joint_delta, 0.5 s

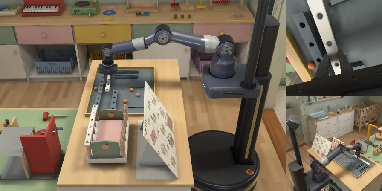R joints 3 83 19 0 74 89, 757 -32 48, 7 0 -100, -100 3 -7, 23. Torso joints 589. Base. Camera 531 1735 1196, 0 -81 -58, -100 1 -2

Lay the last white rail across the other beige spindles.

R426373649493487572477 B500500500
